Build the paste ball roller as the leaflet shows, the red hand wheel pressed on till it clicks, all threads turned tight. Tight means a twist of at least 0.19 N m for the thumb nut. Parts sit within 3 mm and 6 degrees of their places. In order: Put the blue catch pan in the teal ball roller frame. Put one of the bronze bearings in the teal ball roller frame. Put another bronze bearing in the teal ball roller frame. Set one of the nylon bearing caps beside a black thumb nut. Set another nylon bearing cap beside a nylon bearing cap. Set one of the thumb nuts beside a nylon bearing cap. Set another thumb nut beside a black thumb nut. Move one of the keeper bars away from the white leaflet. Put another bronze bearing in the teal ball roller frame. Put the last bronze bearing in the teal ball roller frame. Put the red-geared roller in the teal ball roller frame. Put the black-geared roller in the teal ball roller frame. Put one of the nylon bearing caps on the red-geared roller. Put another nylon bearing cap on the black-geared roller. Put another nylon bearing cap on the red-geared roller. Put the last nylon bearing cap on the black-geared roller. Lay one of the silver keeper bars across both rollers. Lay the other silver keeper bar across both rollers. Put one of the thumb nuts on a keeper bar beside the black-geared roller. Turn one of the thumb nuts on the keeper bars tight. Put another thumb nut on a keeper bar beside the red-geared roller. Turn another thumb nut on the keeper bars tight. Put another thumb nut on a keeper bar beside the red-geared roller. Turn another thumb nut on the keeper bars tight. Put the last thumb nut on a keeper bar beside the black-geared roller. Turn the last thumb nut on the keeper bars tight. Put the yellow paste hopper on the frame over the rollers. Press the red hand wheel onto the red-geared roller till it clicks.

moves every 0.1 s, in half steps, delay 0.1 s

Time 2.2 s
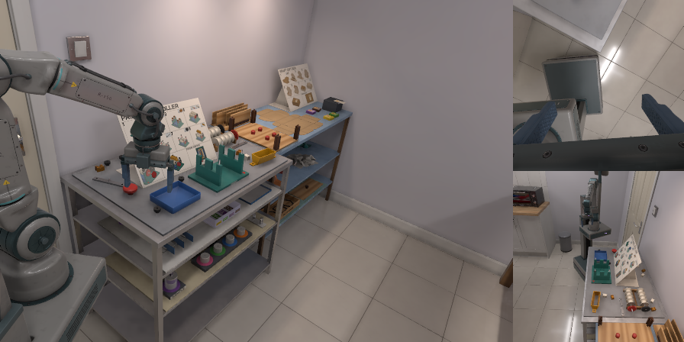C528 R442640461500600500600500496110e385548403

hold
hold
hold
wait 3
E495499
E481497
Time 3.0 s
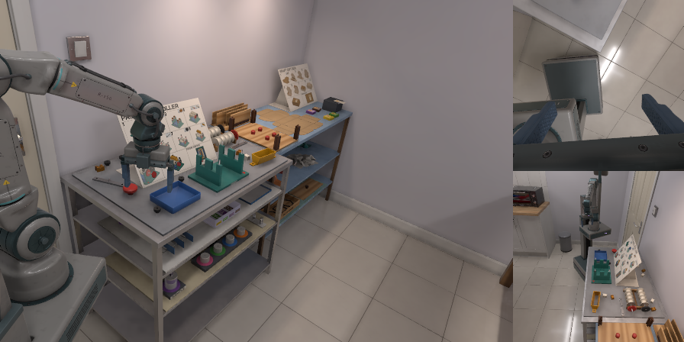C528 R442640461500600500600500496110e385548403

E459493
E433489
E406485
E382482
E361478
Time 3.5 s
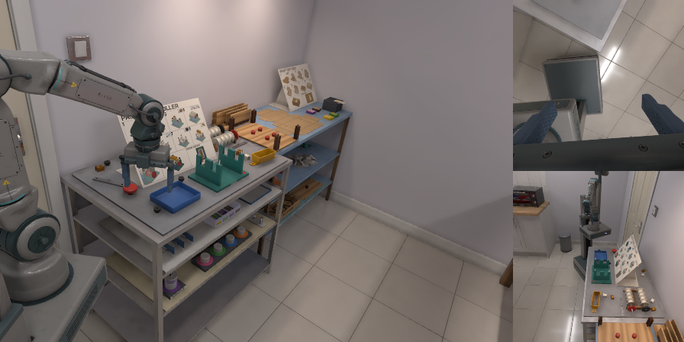C528 R442640461500600500600500496110e385548403

E344475
E330473
E319472
E314471
E313470
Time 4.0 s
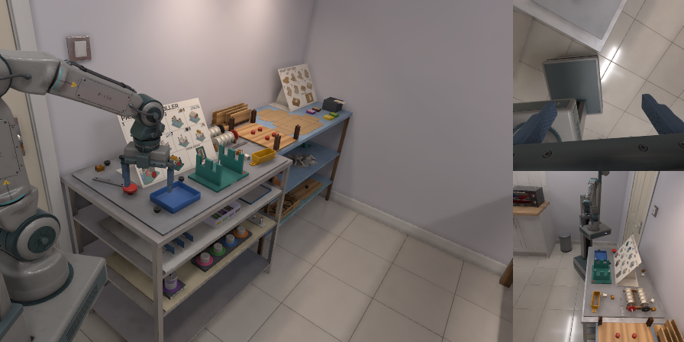C528 R442640461500600500600500496110e385548403

E317471
E325472
E337474
E354477
E374480
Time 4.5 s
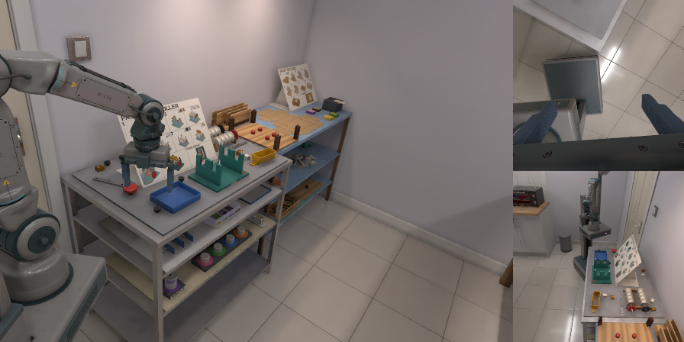C528 R442640461500600500600500496110e385548403

E397484
E423488
E451492
hold
hold
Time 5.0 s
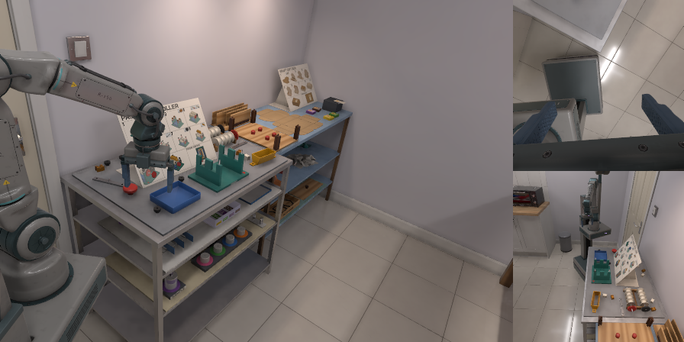C528 R442640461500600500600500496110e385548403

hold
hold
hold
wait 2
R500496500
R500484500e500484500
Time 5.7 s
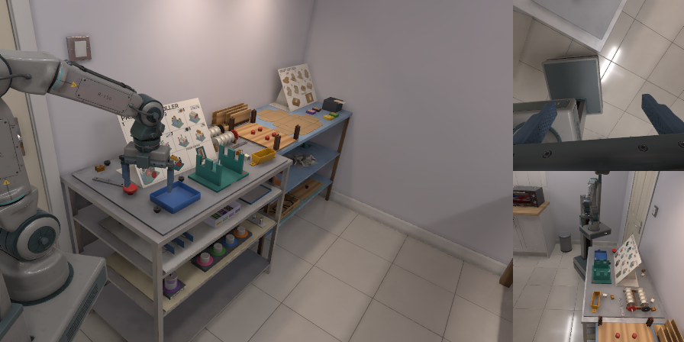C528 R442640461500600500600500496110e385548403

R500470500e500468500
R500456500e500456500
R500448500e500456498
R500446500e499456496
R500454500e500456498
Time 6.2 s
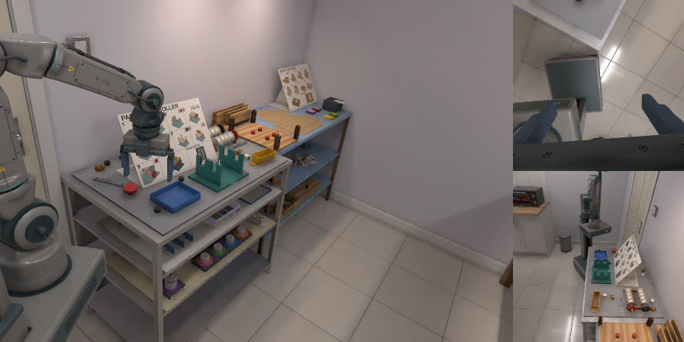C528 R442629461500600500600500496110e385540403

R500456500e500456500
R500456500e500456502
R500456500e500456502
R500458500e500456502
R500458500e500456500
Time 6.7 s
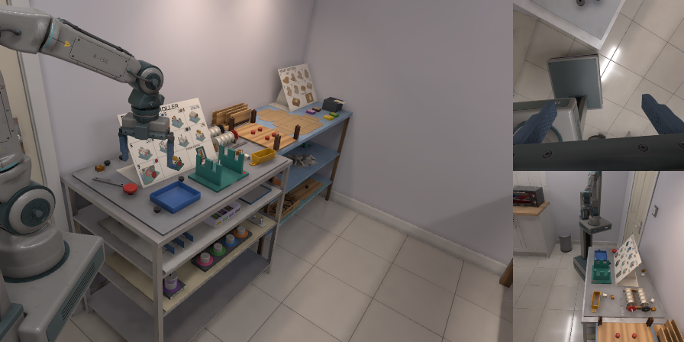C528 R442618461500600500600500496110e385529402

R500458500e500456502
R500466500e503456503
R500480500e503468505
hold
hold
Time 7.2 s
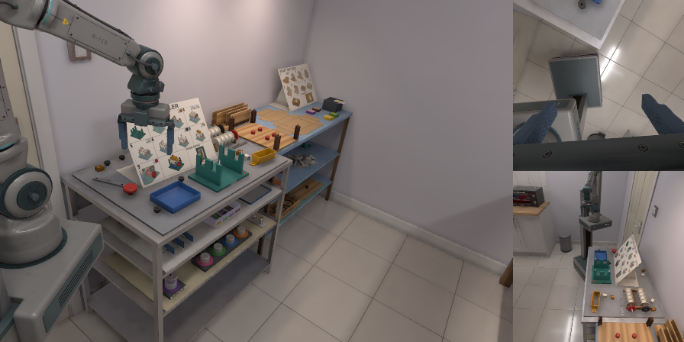C528 R442610461500600500600500496110e385518403

hold
hold
hold
B500500499
B499500494
B498500487
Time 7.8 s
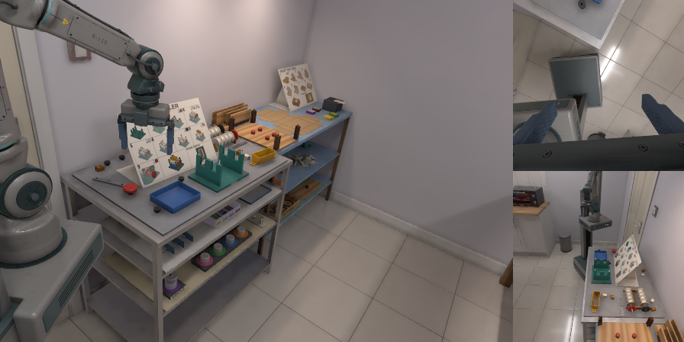C528 R442610461500600500600500496110e385518403

B497500478
R502500500 B496500472
B494500465
B493500459
B492500453
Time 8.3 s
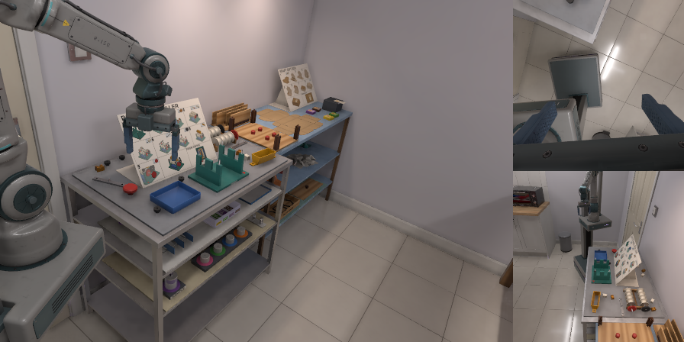C528 R448610453500600500599500487110e386518401

B492500447
B491501442
B490501436
B489501432
B488501428
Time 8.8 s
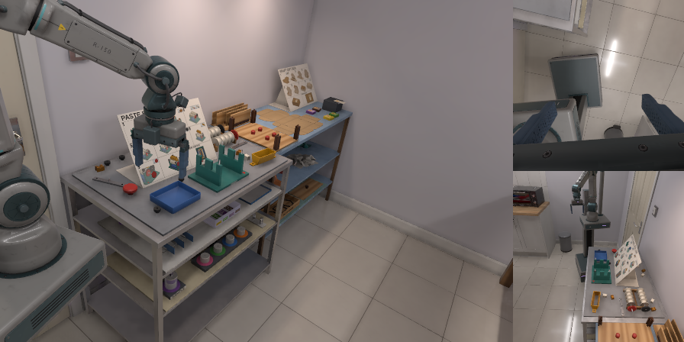C528 R458610434500600500594500467110e386518397

B487501423
R500498497 B487501420
B487501417
R500500500 B486501414
B486501412
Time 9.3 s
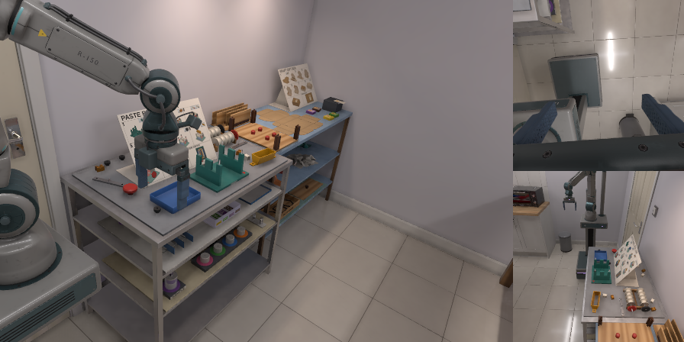C528 R465610402500600500580500440110e385518388

B486501411
B486501410
B485501410
B485502410
B486502411
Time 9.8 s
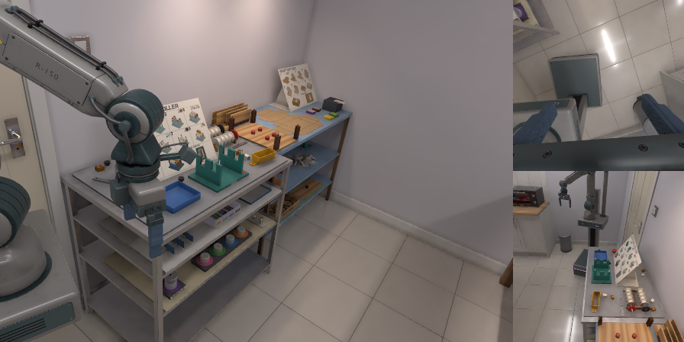C528 R462610372500600500559500419110e382518382

B486502412
B487502416
B487502419
B488501422
B488501425
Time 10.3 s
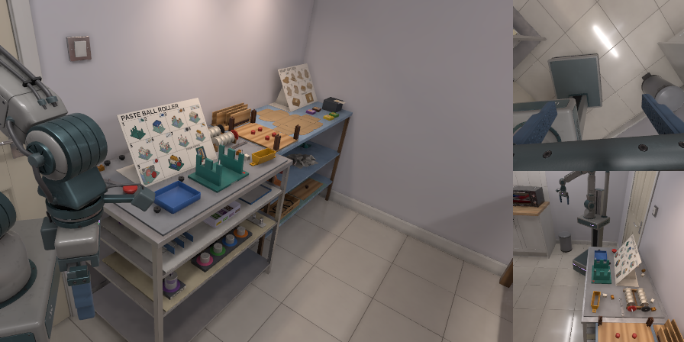C528 R450610343500600500532500405110e377518376

B488501429
B489501434
B490501439
B491501444
B492501449
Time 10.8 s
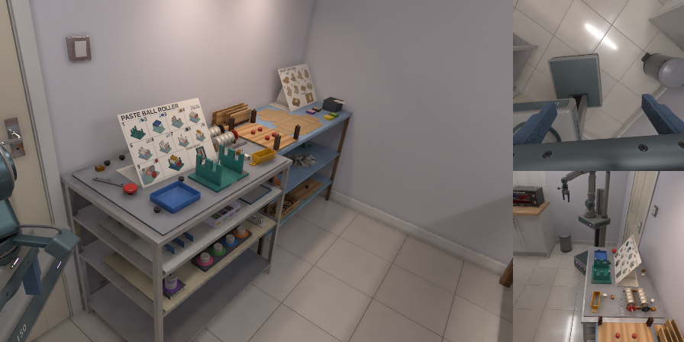C528 R435610323500600500508500400110e371518373

B493501456
B494501462
B495501469
B496501475
R502500501 B498501482
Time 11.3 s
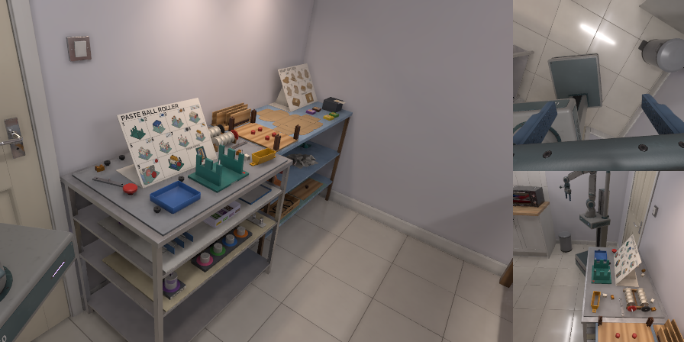C528 R424610313500600500494500400110e368518372

B499501489
hold
hold
hold
hold
B499500501
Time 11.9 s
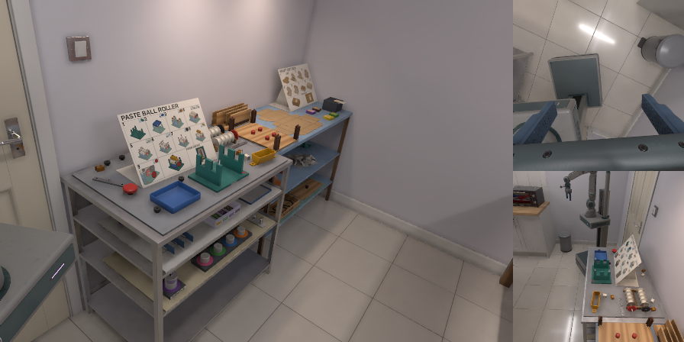C528 R422610311500600500491500400110e367518371

B496500505
B491500513
B484500525
B476499537
B469498547
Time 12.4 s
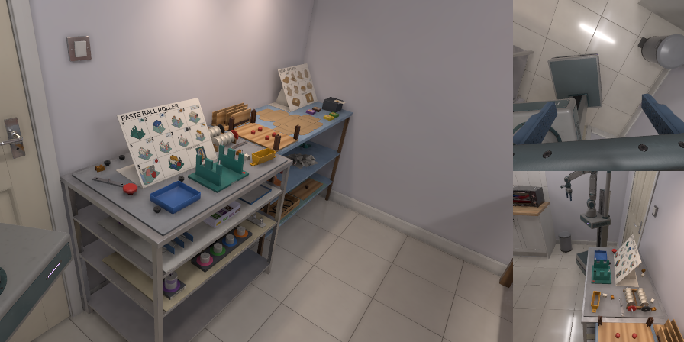C528 R420610313500600500493500400110e364518372

R499500502 B464498556
B459497563
B454496569
B449496576
B445495579
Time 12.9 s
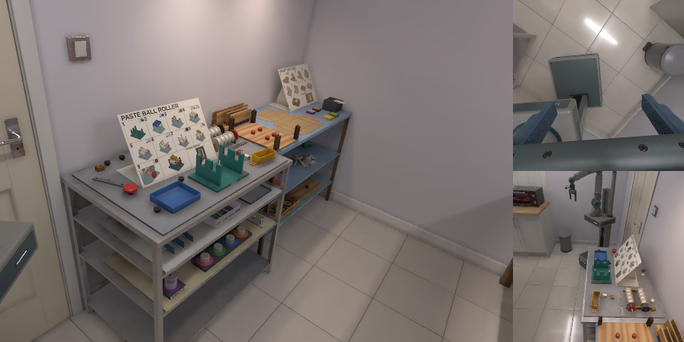C528 R411610326500600500512500401110e344518373

B442494583
B440494586
B438494585
B437494585
B437494586
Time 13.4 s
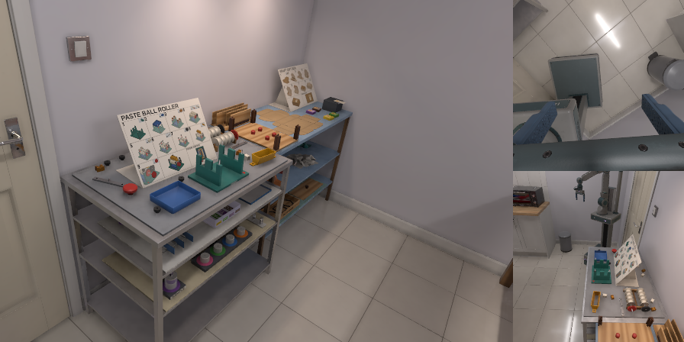C528 R392610342500600500540500408110e315518368

B437494584
R502500501 B439494581
B441494578
B444495574
B447495568
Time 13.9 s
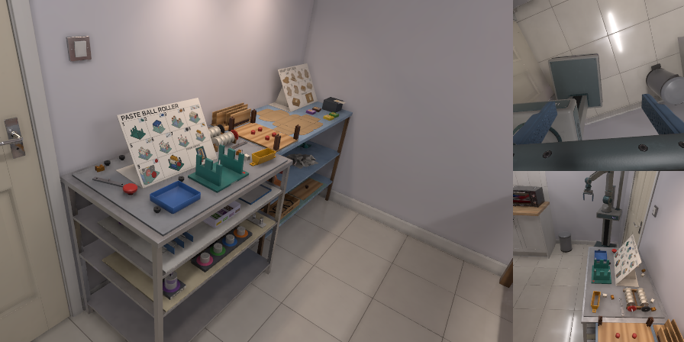C528 R368610352500600500566500425110e286518353

R501500498 B452496563
B457496557
B462497549
R503500500 B467497541
B473498532
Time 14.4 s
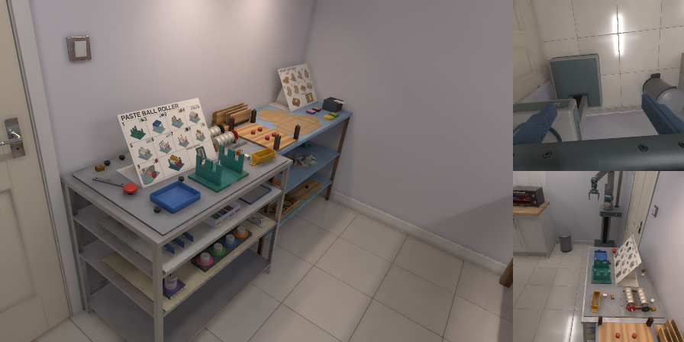C528 R348610354500600500582500443110e269518336

B480498523
B487498513
R501500499 B494498506
R500500500
hold
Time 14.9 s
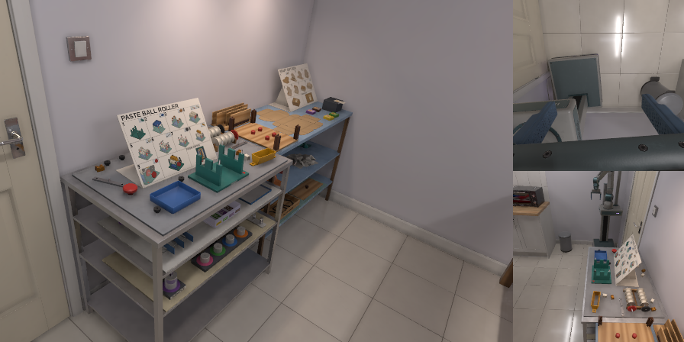C528 R340610353500600500586500450110e263518328

hold
hold
hold
hold
hold
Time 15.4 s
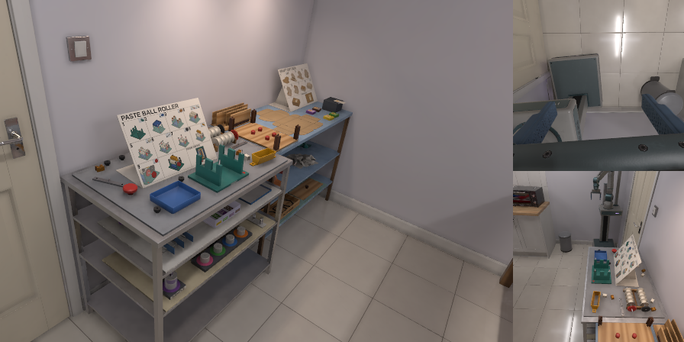C528 R341610353500600500586500449110e263518329

hold
hold
B501500500
B505500499
B512500499
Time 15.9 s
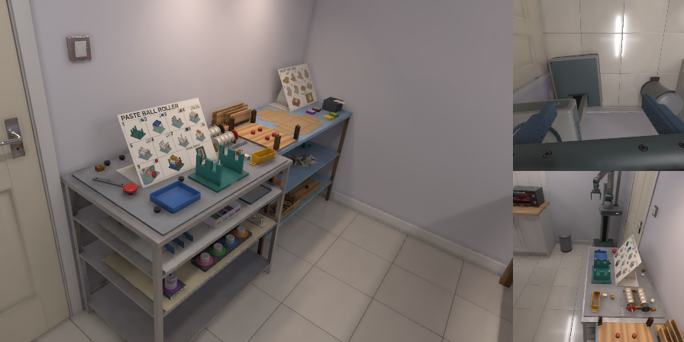C528 R341610353500600500586500450110e263518329

B520500500
B528500503
B535501505
B542501505
B549501504
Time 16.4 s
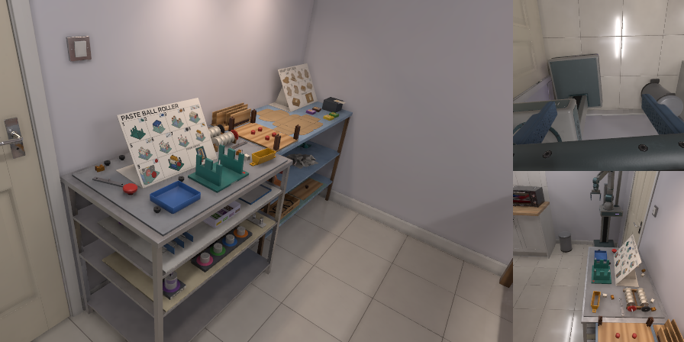C528 R347610361500600500585500448110e269518338

B555501503
B560501502
B564501500
B568501499
B571501497
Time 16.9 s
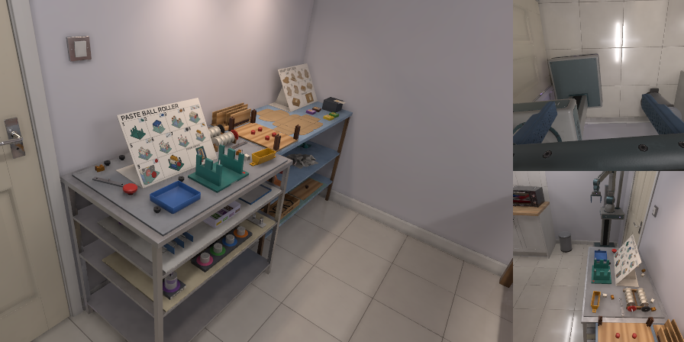C528 R362610385500600500585500448110e284518363

B574501496
B575501495
B576501495
B575501494
B574501493
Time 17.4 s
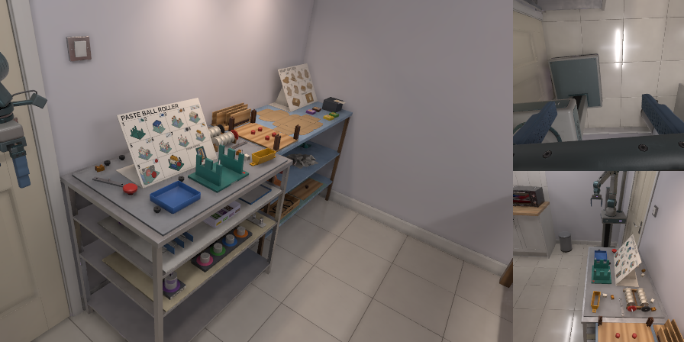C528 R383610417500600500585500447110e304518395

B572500492
B570500493
B566500494
B561501496
B556500496
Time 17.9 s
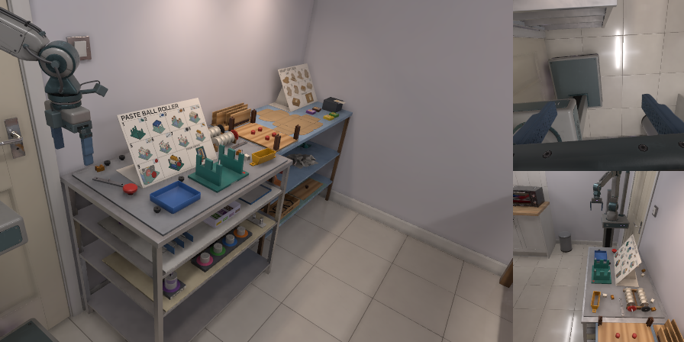C528 R403610447500600500584500445110e324518426

B551500495
B545500495
B538500497
B531501498
B523501498
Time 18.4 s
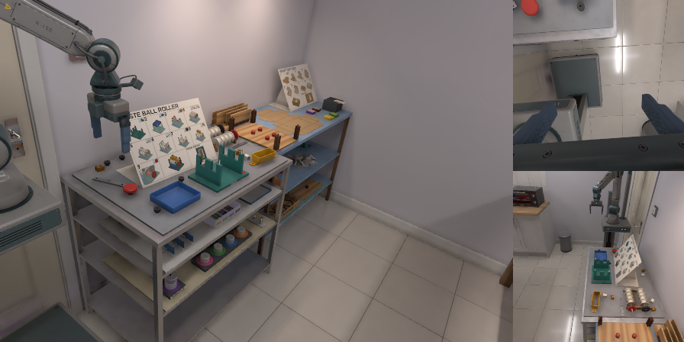C528 R418610467500600500583500444110e339518447

B516501498
hold
hold
hold
hold
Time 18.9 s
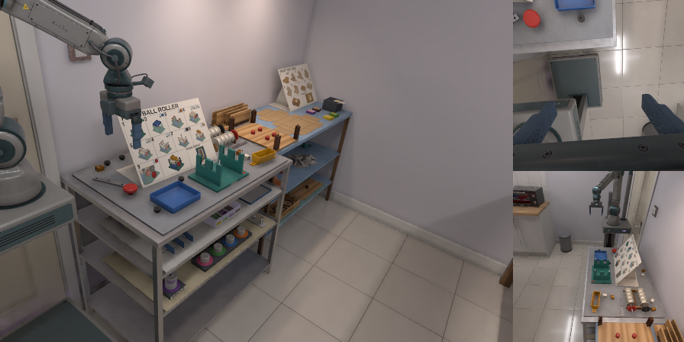C528 R422610472500600500583500444110e343518453

hold
hold
hold
hold
B500500500
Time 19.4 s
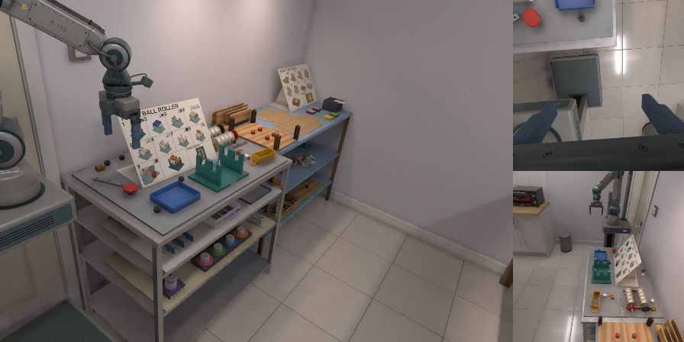C528 R422610472500600500583500444110e342518453

B506500498
B516500495
B525500492
B524500489
hold
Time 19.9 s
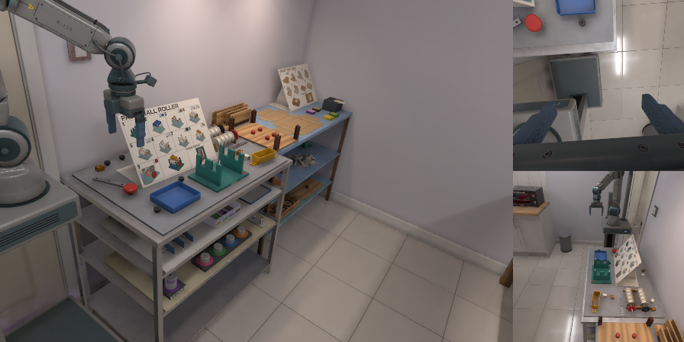C528 R425610476500600500583500444110e345518457

hold
hold
hold
hold
hold
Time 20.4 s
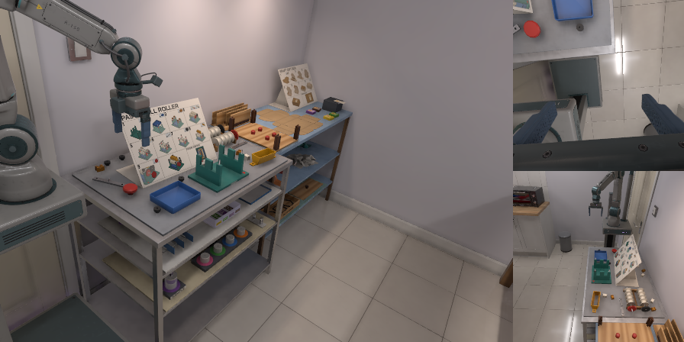C528 R427610477500600500582500442110e347518460

hold
hold
hold
hold
R500502503500502500460
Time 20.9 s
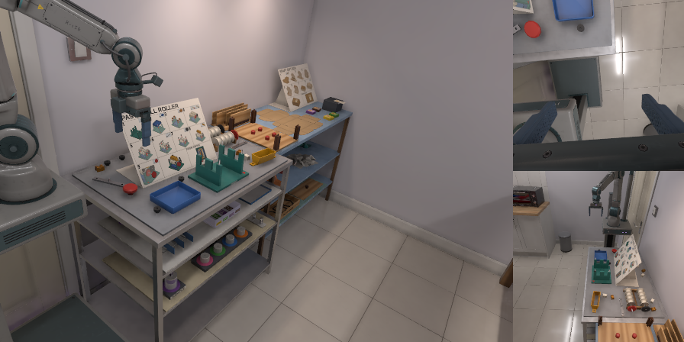C528 R427610478500600500582500443110e347518460

R506518517500510500460
R515536536500522500460
R527560559500538500460
R534578577500548500471
R539588587500554500500
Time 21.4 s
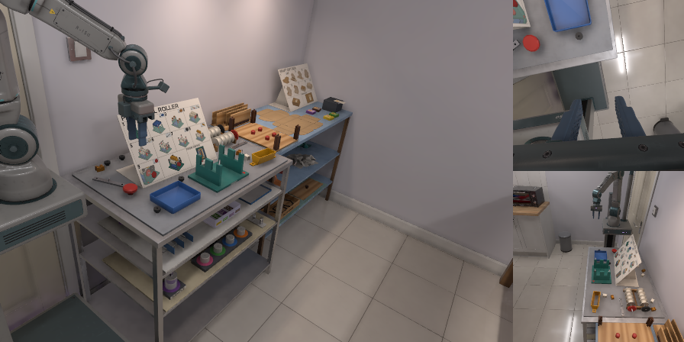C528 R430616484500600500572500431029e354518464

R539590590500556500500
R538590591501558499500
R538590591501558499500
R538590591501558499500
R540592591501558499500
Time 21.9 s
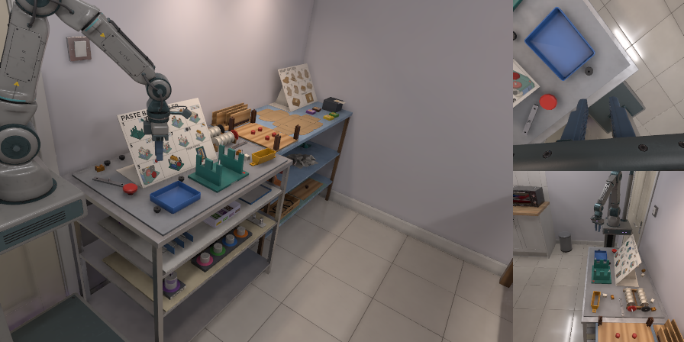C528 R439640507499600499530500405027e378523483

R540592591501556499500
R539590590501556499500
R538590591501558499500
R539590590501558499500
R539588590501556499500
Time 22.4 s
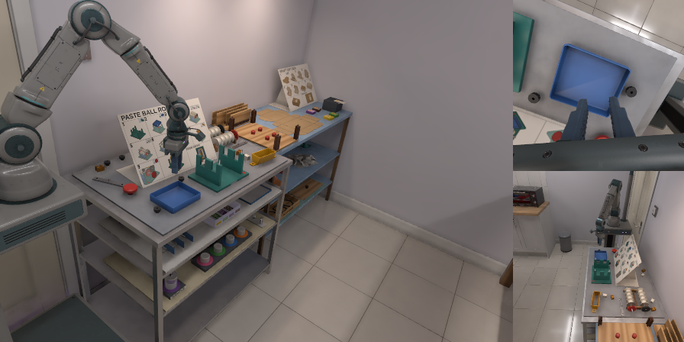C528 R450666532500600499474499403027e398544512

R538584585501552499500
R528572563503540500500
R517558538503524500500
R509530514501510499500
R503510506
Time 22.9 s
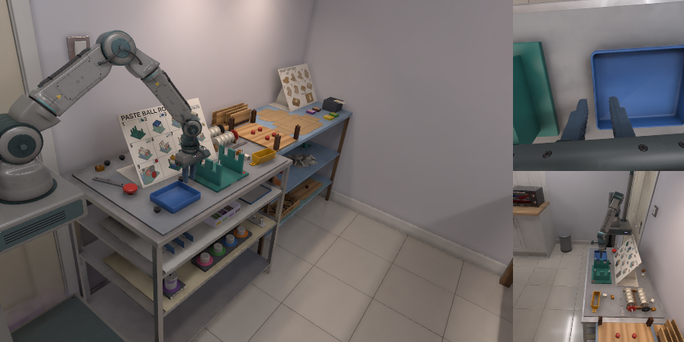C528 R457683548499600500443500418027e403559524

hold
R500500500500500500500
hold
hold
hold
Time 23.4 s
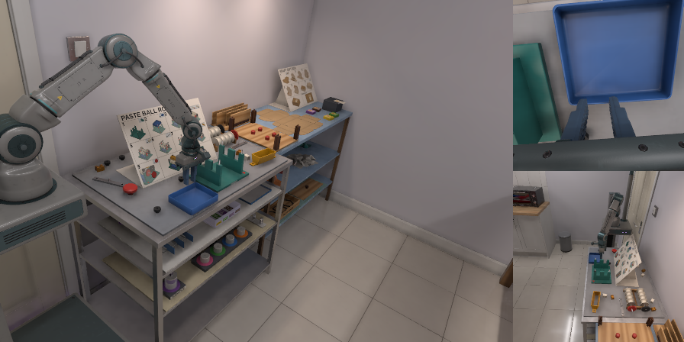C528 R457685549500600500442500418027e404561525

R500498494500484500500
R501496487500464500500
R500496480500442500500
R499496475500426500500
R498496470500414500500
